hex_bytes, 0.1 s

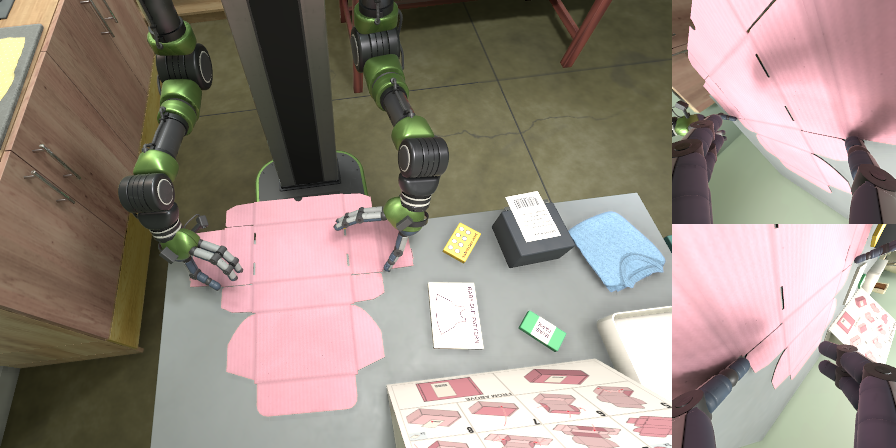R -282 771 270, 68 57 -46, 67 -74 7, 75, tips 0 -46 145, 12 45 147, -12 45 147. L 27 763 340, -69 67 -26, 70 54 -47, 126, tips 0 77 145, 12 -74 147, -12 -74 147. Base. Camera 819, -4 89 46, 100 5 0

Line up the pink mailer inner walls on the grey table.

8008008008008008005EF800800800800800800800800800800800800800800800000800800800800800800800800800800800800
